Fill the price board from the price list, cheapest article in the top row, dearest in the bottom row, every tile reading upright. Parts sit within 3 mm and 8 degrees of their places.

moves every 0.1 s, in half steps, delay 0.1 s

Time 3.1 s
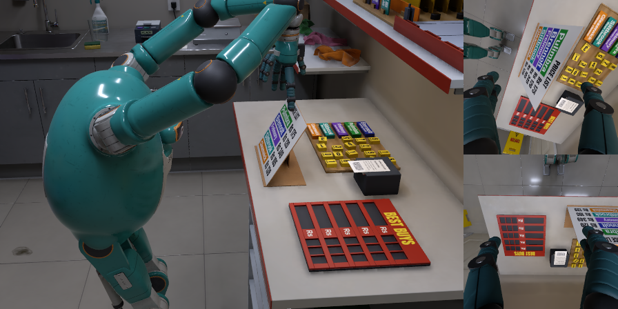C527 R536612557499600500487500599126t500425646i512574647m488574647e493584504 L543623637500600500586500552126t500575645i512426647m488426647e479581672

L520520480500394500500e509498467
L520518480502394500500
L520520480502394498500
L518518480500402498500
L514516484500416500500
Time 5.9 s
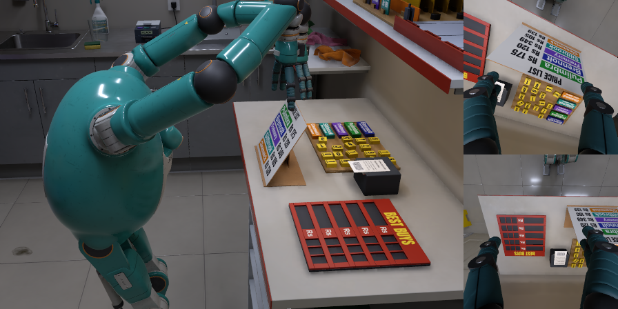C527 R536611557499600500487500599126t500425646i512574647m488574647e493584504 L551631629499600500459500591126t500575645i512426647m488426647e483584659

R511520496500488500500t500512500i500488500m500488500e497500495 L471502522500502500500
R519532493500480500500t500511500i500489500m500489500e498502493 L455502535500504500500
R522538490500474500500t500508499i500490499m500490499e500502494 L440502546500506500500
R529548488500470500500t500506500i500489500m500489500e501510490 L427504556500508500500
R532552487500468500500t500506500i500489500m500489500e508518494 L420504561500508500500
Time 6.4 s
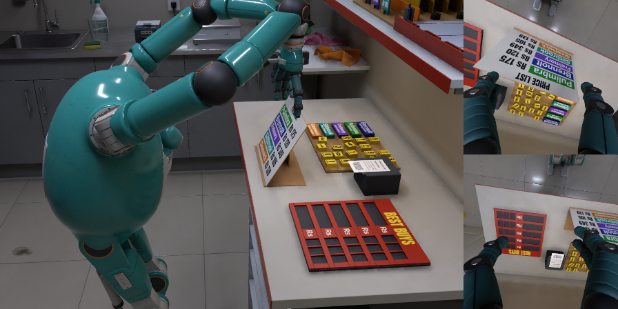C527 R540618555499600500473500596104t500439646i512559647m488559647e493585503 L541631636499600500462500592126t500575645i512426647m488426647e476577672

R533556486500466500500t500506500i500488500m500488500e514528493 L416506562499508502500
R533554486501464498500t500507500i500489500m500489500e514528493 L416504562499506502500
R531556485500464500500t500508500i500489500m500489500e511526493 L416508562500506503500
R533554486500466497500t500508500i500488500m500488500e512528495 L417504561500508500500
R532554487500466497500t500509500i500488500m500488500e513526498 L416504562500508500500
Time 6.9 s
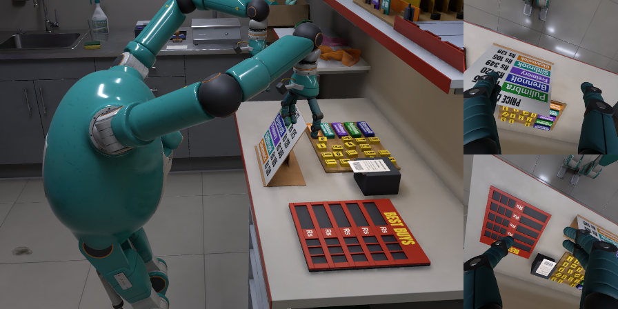C527 R549633551499600500443499582077t500448646i512543647m488543647e496591502 L519633653500600500468500595126t500575645i512426647m488426647e457573696

R532556487500466500500t500509500i500489500m500489500 L416504562500508503500
R533556486500466500500t500509500i500495500m500495500 L417504561500508503500
R533554486500464500500t500511500i500496500m500496500 L419506562500508503500
R533554486501464498500t500511500 L416504562500508503500
R533554486500466497500t500507498i500492498m500492498 L416504562502508501500
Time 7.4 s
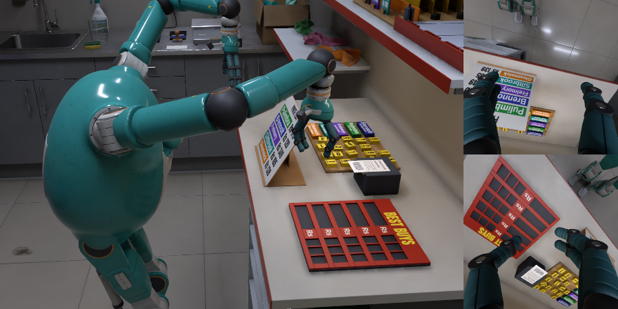C527 R557647547499600500422499563053t500460646i512530647m488530647e500599502 L498634668500600499475501597126t500575645i512426647m488426647e436580714

R532554487498466499500t500503500i500499500m500499500 L417504561500508500500
R532554487500466500500t500502500i500501500m500501500 L420506561500506503500
R527548489500470500500 L431504554500506503500
R525540489501476498500 L441502545502506501500
R518528491501482498500 L456502533502504501500
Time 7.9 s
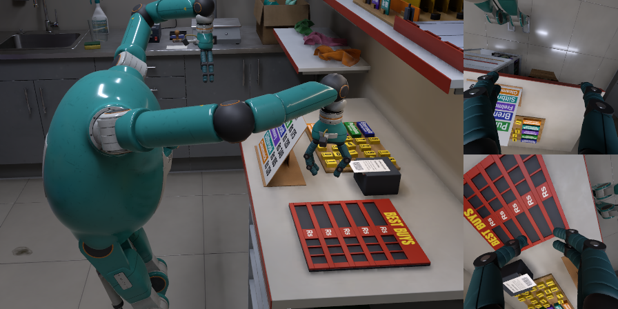C527 R566662544499600500405499532041t500470645i512528647m488528647e503607504 L474636686500600499482501598126t500575645i512426647m488426647e414596726

R511520493498488499500 L471502522
R507510498498494499500 L487500510
hold
L500500500
hold
